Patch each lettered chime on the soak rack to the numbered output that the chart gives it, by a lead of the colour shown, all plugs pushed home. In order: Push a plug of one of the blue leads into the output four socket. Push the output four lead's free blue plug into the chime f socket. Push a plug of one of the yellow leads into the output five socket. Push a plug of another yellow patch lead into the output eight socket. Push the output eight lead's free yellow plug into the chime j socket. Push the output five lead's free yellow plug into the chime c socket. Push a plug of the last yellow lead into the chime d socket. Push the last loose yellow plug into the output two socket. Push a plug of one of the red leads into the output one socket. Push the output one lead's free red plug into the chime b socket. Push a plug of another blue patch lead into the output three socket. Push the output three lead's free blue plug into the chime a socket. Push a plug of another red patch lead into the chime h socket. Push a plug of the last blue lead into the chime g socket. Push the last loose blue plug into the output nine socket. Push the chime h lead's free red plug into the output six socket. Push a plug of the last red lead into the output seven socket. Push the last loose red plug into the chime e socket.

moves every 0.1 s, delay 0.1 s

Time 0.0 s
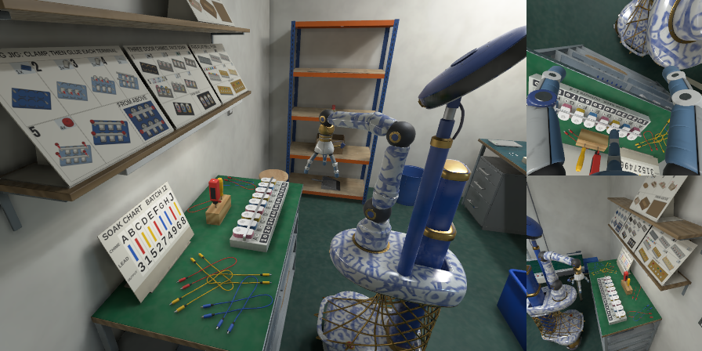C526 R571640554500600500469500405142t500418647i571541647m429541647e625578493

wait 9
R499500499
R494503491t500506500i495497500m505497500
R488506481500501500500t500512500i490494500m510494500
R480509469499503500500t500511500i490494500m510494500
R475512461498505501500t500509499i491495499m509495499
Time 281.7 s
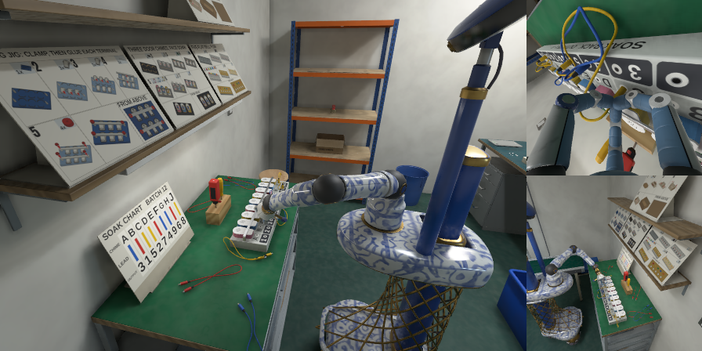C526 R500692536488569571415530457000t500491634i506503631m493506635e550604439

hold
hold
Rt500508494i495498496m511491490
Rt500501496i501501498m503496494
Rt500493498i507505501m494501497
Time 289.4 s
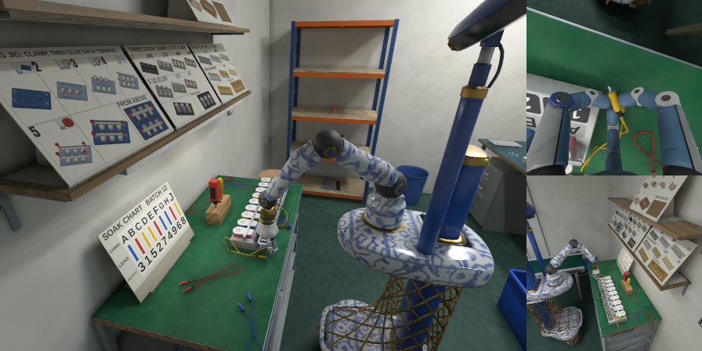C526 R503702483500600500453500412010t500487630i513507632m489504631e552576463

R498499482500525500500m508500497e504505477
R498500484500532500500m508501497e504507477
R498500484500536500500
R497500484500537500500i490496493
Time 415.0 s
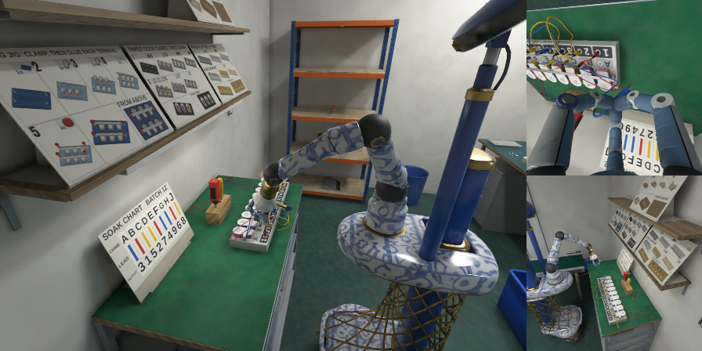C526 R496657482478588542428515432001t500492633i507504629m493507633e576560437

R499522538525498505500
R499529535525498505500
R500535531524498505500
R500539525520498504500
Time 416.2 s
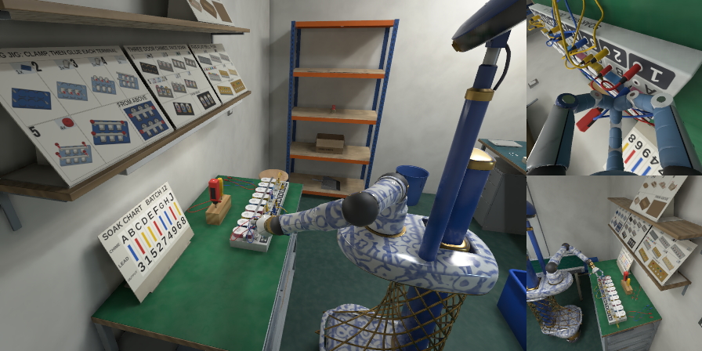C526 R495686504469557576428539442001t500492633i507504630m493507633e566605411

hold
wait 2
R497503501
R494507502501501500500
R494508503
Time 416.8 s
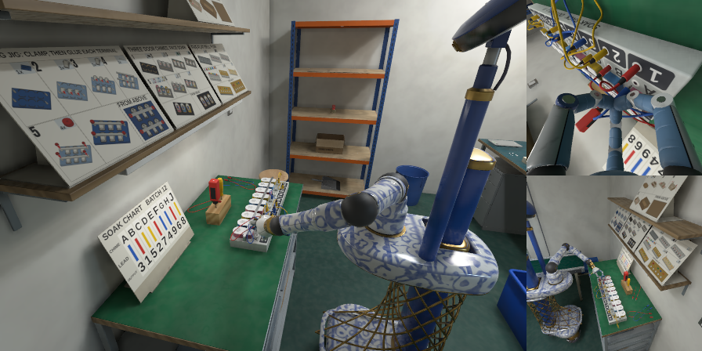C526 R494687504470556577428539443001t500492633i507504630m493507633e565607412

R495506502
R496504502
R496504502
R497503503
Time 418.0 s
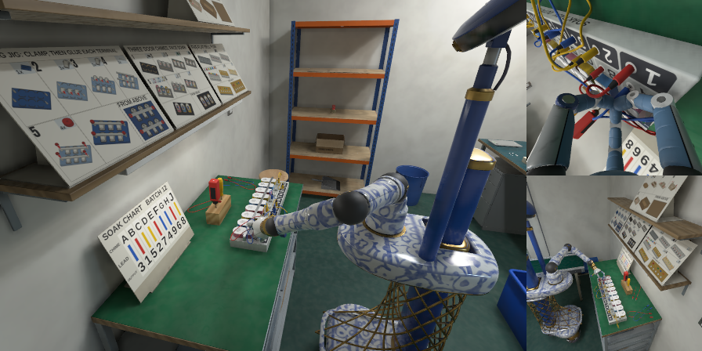C526 R491691506471562573429537440001t500492633i507504629m493507633e560604417

R502502499492500497500
R500501499493500497500
R500501499495500498500
hold
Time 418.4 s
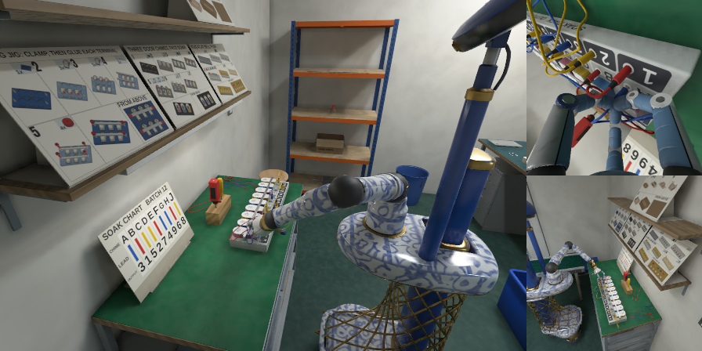C526 R492691505473569567430534437001t500492633i506504630m492507634e558596423

hold
hold
R500503499
R501504499
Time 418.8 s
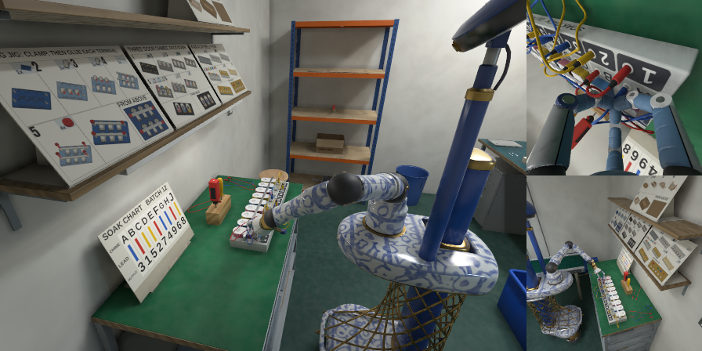C526 R492691505473569567430533437001t500492633i506504630m492507634e557596423

R501505499
R500506499
R500507500
R500507500
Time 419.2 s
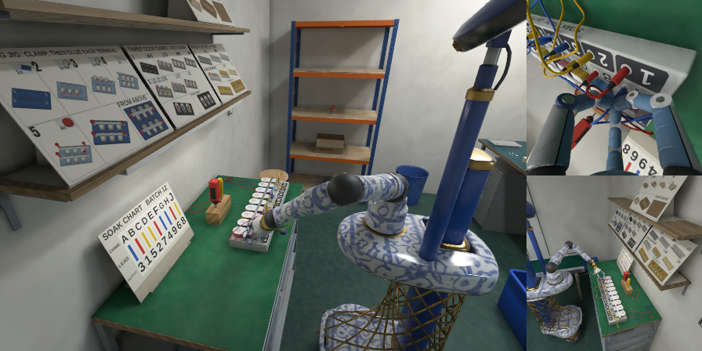C526 R492692505473569567430533437001t500492633i506504630m492506634e557596423

R500506500
hold
R500502499
R500500499
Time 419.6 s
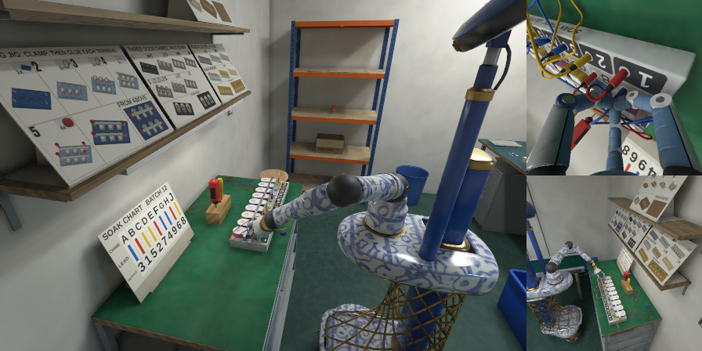C526 R492693505473569567430533437001t500492633i506504630m492506634e557597423

R500499499
R500498499
hold
hold
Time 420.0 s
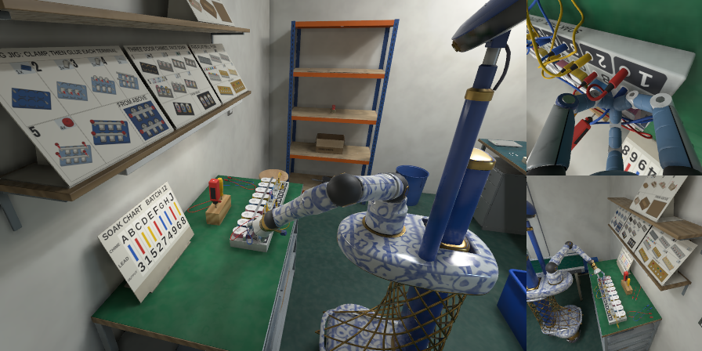C526 R492692505473570567430533437001t500492634i506504630m493507634e557596423

hold
Rt500507495i496498497m509492492
Rt500500496i501501499m502496495
Rt500492500i507504502m495501498
Rt500490501i509505503m492502499
Rt500490501m491503500
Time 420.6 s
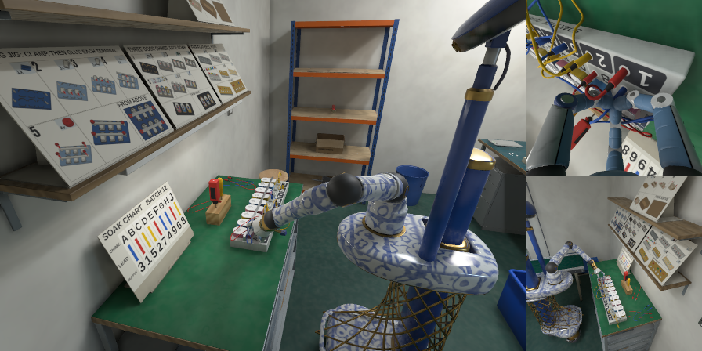C526 R492692504473570567430533437006t500488632i509506631m491506632e557596423

Rt500495500m494502501
Rt500499499i502501500m498501500
hold
R502496496
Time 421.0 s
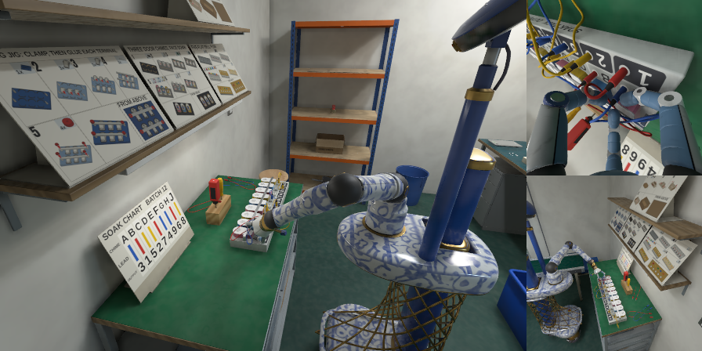C526 R492692504473570567430533437020t500482633i515509633m484509633e557596423

R504489490
R501484485496500498500e508479502
R495481483489500495500
R488485488480500491500
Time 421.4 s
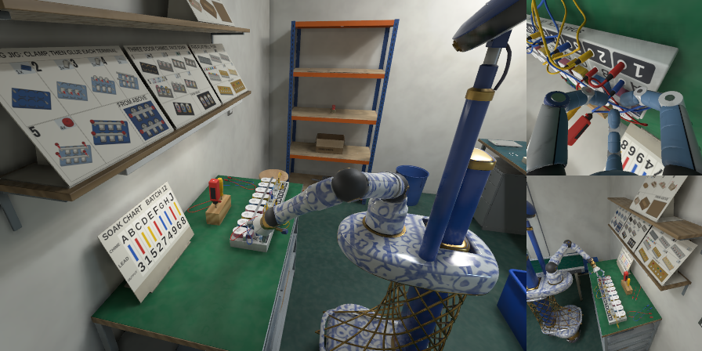C526 R492687499475574562431531435020t500482633i515509632m484509632e560587425

R483491496472500488500
R475495502471500489500
R466495503476500492500
R461497502483500494500
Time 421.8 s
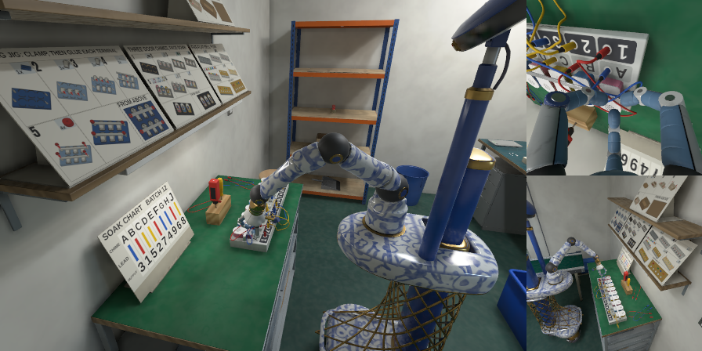C526 R483685497488594532434517427020t500482633i515509632m484509632e551575456

R460499502489500496500
R469500502493500498500
R484500501
hold
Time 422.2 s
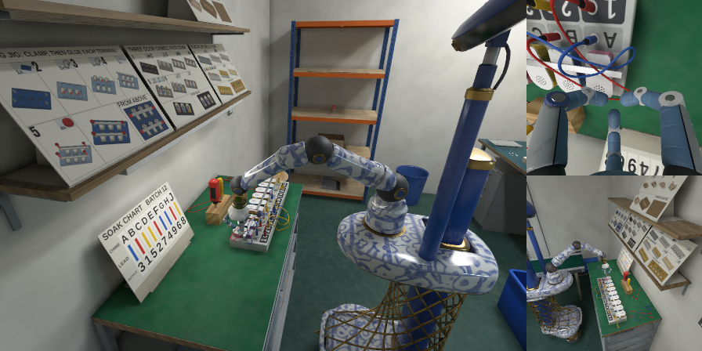C526 R471684498492597522434512425020t500482633i515509632m484509632e544582466

hold
hold
B500498500
B501494500
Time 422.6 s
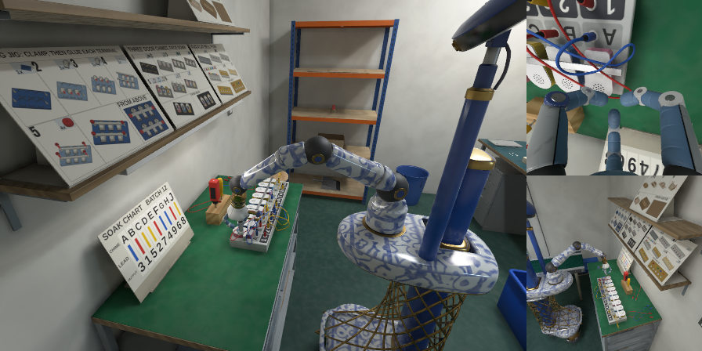C526 R471684498492597522435511425020t500482633i515509632m484509632e544582466

B503488500
B505481500
B506474500
B507467500
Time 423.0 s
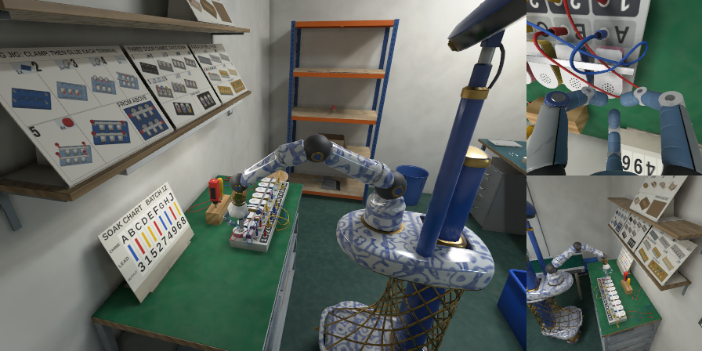C526 R471684505492597522435511425020t500482633i515509632m484509632e545582474

B509462500
R500500501 B511456499
B512450499
B513445500
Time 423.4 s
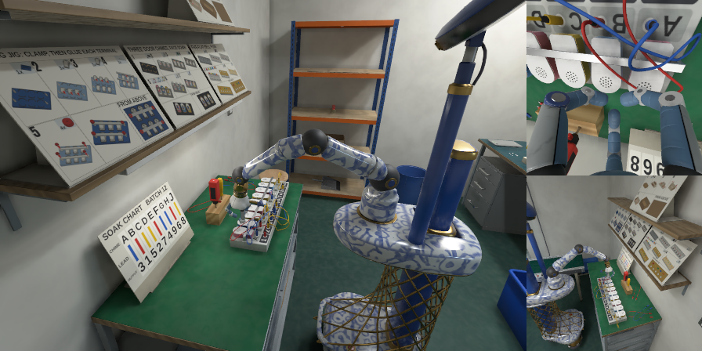C526 R471684524492597522434511425020t500482633i515509632m484509632e545582493

B514441500
B515437499
B515433499
B516430500
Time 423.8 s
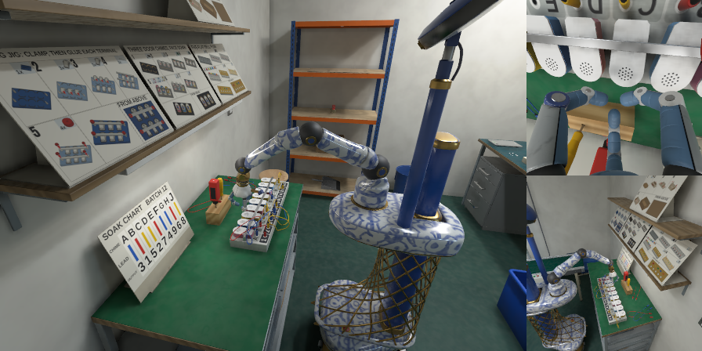C526 R472684551492597522434511425020t500482633i515509632m484509632e546582519

B517429500
B517427499
B517426499
B517425500
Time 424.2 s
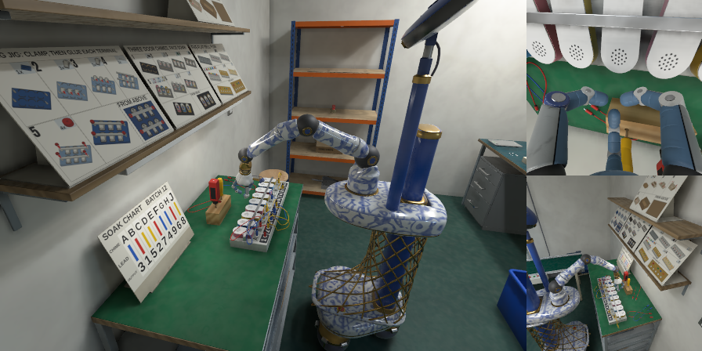C526 R474684582492597522434511426020t500482633i515509632m484509632e547582550

B518425500
B517426499
B517429499
B516431500
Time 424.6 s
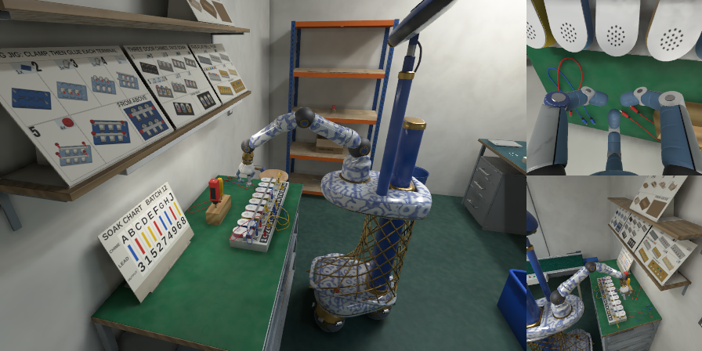C526 R475684614492597522434511426020t500482633i515509632m484509632e548582582

B516434500
B515437499
B514441499
B513445499
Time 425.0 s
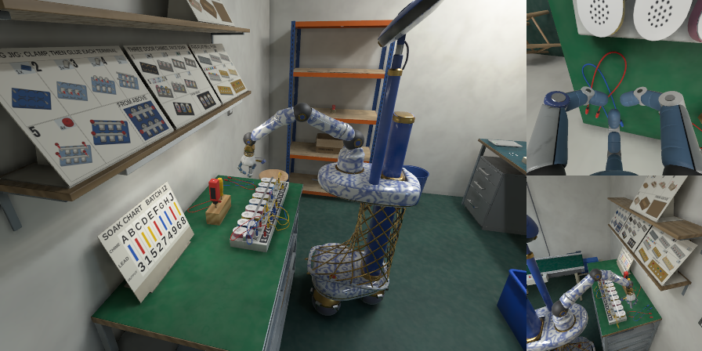C526 R475684641492597522434511426020t500482633i515509632m484509632e549582609

B511451500
B510455500
B509462500
B508467500
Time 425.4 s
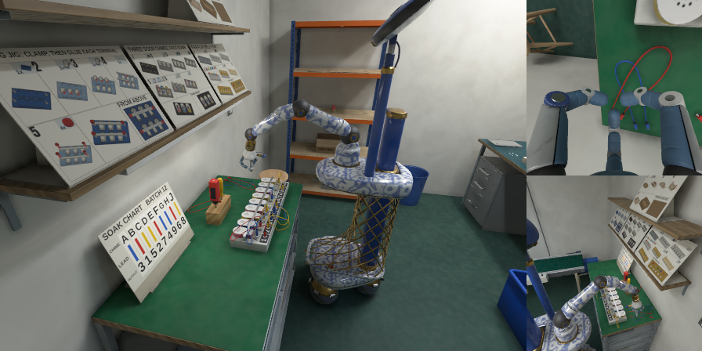C526 R476684660492597522434511426020t500482633i515509632m484509632e549582628

B506474500
B504481499
B503488499
hold
